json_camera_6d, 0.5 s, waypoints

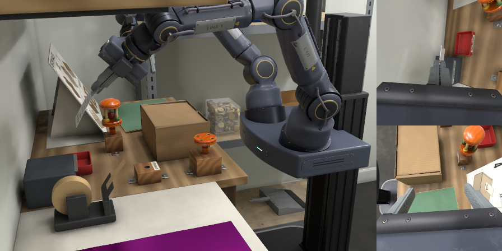R -171 -180 1338, 19 94 -29, -96 12 -25, 100. L -217 -93 970, -72 59 36, 69 59 42, 0. Base. Camera 479, -3 -94 -34
{"right": {"position": [-0.171, -0.180, 1.338], "rotation": [0.204, -0.325, -0.924, -0.959, 0.121, -0.254], "gripper": 0.100}, "left": {"position": [-0.217, -0.093, 0.970], "rotation": [-0.037, -0.553, 0.832, 0.692, 0.586, 0.421], "gripper": 0.000}, "base": [0.000, 0.000, 0.000]}

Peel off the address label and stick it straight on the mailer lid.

{"right": {"position": [-0.171, -0.180, 1.338], "rotation": [0.203, -0.325, -0.924, -0.960, 0.121, -0.254], "gripper": 0.100}, "left": {"position": [-0.146, -0.147, 1.065], "rotation": [-0.061, -0.569, 0.820, 0.756, 0.510, 0.410], "gripper": 0.000}, "base": [0.000, 0.000, 0.000]}
